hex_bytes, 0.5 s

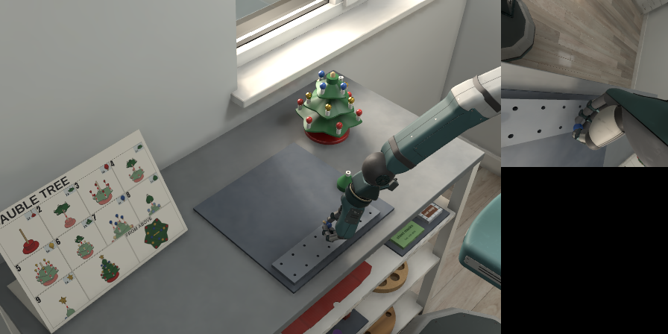R 198 1125 985, -39 72 57, -18 55 -81, 7, tips 16 35 124, 25 58 126, 5 56 125. Camera 1195, 0 68 73, 100 0 0

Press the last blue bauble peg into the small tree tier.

7956A592D7A79473E8FFF800800800800800800800800800
